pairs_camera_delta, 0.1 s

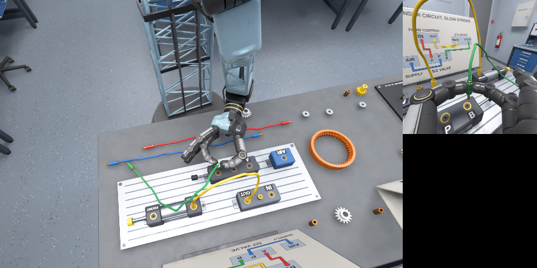R 51 97 707, -29 91 -29, -96 -25 16, 4, tips 0 -16 158, 30 101 173, 0 12 160, -30 101 173. Base. Camera 781, -2 -51 -86

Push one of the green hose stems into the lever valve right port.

position x=+0 y=+0 z=+0 grip=-4 thumb thumb_x=+0 thumb_y=+17 thumb_z=-11 index index_x=+0 index_y=-1 index_z=+1 middle middle_x=+0 middle_y=-27 middle_z=-19 ring ring_x=+0 ring_y=-3 ring_z=+1
